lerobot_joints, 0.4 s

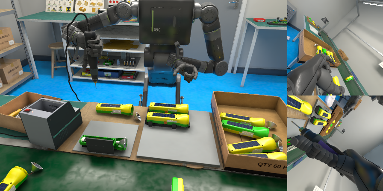R joints 14 70 -8 116 -53 28 34, 508 -271 1057, 98 21 -4, -22 97 -11, 13, tips 123 6 25, 20 37 83, 5 31 82, -13 38 82, -27 34 81. L joints -1 22 -64 130 99 90 -19, 342 104 917, 96 -27 -5, -27 -96 0, 54, tips 15 1 124, 15 -94 125, 6 -43 74, -9 -40 66, -21 -39 59. Torso joints 271. Camera 1252 3 1322, -86 -9 -50, -10 99 1
{"right_j1.pos": 14.3, "right_j2.pos": 70.0, "right_j3.pos": -8.4, "right_j4.pos": 115.5, "right_j5.pos": -53.2, "right_j6.pos": 27.6, "right_j7.pos": 34.3, "right_grip.pos": 14, "right_thumb_x.pos": 122.5, "right_thumb_y.pos": 5.7, "right_thumb_z.pos": 25.3, "right_index_x.pos": 20.0, "right_index_y.pos": 36.6, "right_index_z.pos": 82.8, "right_middle_x.pos": 5.3, "right_middle_y.pos": 31.3, "right_middle_z.pos": 81.9, "right_ring_x.pos": -13.3, "right_ring_y.pos": 37.8, "right_ring_z.pos": 82.0, "right_little_x.pos": -26.6, "right_little_y.pos": 34.2, "right_little_z.pos": 81.5, "left_j1.pos": -0.5, "left_j2.pos": 22.4, "left_j3.pos": -64.3, "left_j4.pos": 129.6, "left_j5.pos": 98.8, "left_j6.pos": 90.1, "left_j7.pos": -19.0, "left_grip.pos": 56, "left_thumb_x.pos": 14.9, "left_thumb_y.pos": 0.7, "left_thumb_z.pos": 124.2, "left_index_x.pos": 14.6, "left_index_y.pos": -93.9, "left_index_z.pos": 125.3, "left_middle_x.pos": 5.8, "left_middle_y.pos": -43.1, "left_middle_z.pos": 73.9, "left_ring_x.pos": -9.4, "left_ring_y.pos": -39.5, "left_ring_z.pos": 66.1, "left_little_x.pos": -21.0, "left_little_y.pos": -39.2, "left_little_z.pos": 59.3, "t1.pos": 270.9}

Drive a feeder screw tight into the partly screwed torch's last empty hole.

{"right_j1.pos": 21.8, "right_j2.pos": 66.1, "right_j3.pos": -7.8, "right_j4.pos": 96.1, "right_j5.pos": -50.5, "right_j6.pos": 38.8, "right_j7.pos": 27.6, "right_grip.pos": 12, "right_thumb_x.pos": 122.5, "right_thumb_y.pos": 5.8, "right_thumb_z.pos": 25.7, "right_index_x.pos": 19.9, "right_index_y.pos": 35.1, "right_index_z.pos": 76.7, "right_middle_x.pos": 5.3, "right_middle_y.pos": 29.8, "right_middle_z.pos": 77.0, "right_ring_x.pos": -13.8, "right_ring_y.pos": 39.2, "right_ring_z.pos": 76.9, "right_little_x.pos": -27.4, "right_little_y.pos": 32.1, "right_little_z.pos": 76.9, "left_j1.pos": -0.4, "left_j2.pos": 22.4, "left_j3.pos": -64.3, "left_j4.pos": 129.9, "left_j5.pos": 98.8, "left_j6.pos": 90.1, "left_j7.pos": -19.3, "left_grip.pos": 57, "left_thumb_x.pos": 14.7, "left_thumb_y.pos": 1.0, "left_thumb_z.pos": 123.9, "left_index_x.pos": 14.6, "left_index_y.pos": -94.3, "left_index_z.pos": 125.2, "left_middle_x.pos": 5.8, "left_middle_y.pos": -43.1, "left_middle_z.pos": 73.5, "left_ring_x.pos": -9.5, "left_ring_y.pos": -39.6, "left_ring_z.pos": 66.3, "left_little_x.pos": -21.6, "left_little_y.pos": -39.2, "left_little_z.pos": 59.2, "t1.pos": 268.9}
